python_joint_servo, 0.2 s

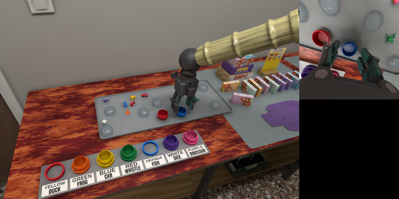R joints 130 30 32 99 -56 -56 40, 772 -230 58, -1 -1 -100, 0 -100 1, 61. Torso joints 507. Camera 238 147 647, 70 -29 -66, -35 -94 3
arm.servo_j([2.264, 0.528, 0.555, 1.732, -0.970, -0.979, 0.702])
arm.gripper.move(0.061)
torso.move(0.507)

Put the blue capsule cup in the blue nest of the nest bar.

arm.servo_j([2.244, 0.523, 0.547, 1.736, -0.984, -0.951, 0.713])
